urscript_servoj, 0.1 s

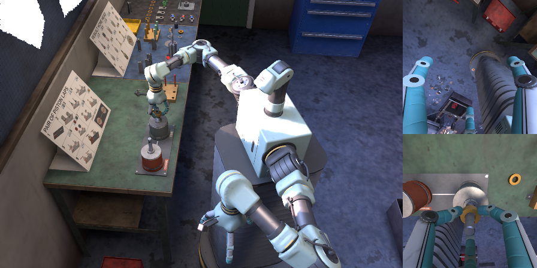R joints 67 79 -66 114 122 -111 -151, 390 -437 152, 2 1 -100, -76 -65 -2, 31, tips 0 -23 145, 21 12 145, -19 13 146. L joints 137 73 -99 123 -117 147 -49, 305 367 385, 0 0 -100, 72 -70 0, 142, tips 0 82 147, 71 -41 147, -71 -41 147. Torso joints 388. Base. Camera 533 850 1390, -19 -65 -73, -97 25 2
servoj([1.1629, 1.3737, -1.1589, 1.9851, 2.1302, -1.9393, -2.6305]) # right
rq_move(199) # right
set_thumb([0.000, -0.023, 0.145]) # right
set_index([0.021, 0.012, 0.145]) # right
set_middle([-0.019, 0.013, 0.146]) # right
servoj([2.3897, 1.2787, -1.7292, 2.1395, -2.0467, 2.5611, -0.8517]) # left
rq_move(0) # left
set_thumb([0.000, 0.082, 0.147]) # left
set_index([0.071, -0.041, 0.147]) # left
set_middle([-0.071, -0.041, 0.147]) # left
set_torso([0.388])
set_base([0.000, 0.000, 0.0000])

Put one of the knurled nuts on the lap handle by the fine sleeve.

servoj([1.0987, 1.3714, -1.1653, 1.9811, 2.0464, -1.8526, -2.6756]) # right
rq_move(225) # right
set_thumb([0.000, -0.004, 0.136]) # right
set_index([-0.004, -0.001, 0.130]) # right
set_middle([0.004, -0.002, 0.132]) # right
set_base([0.000, 0.000, -0.0003])
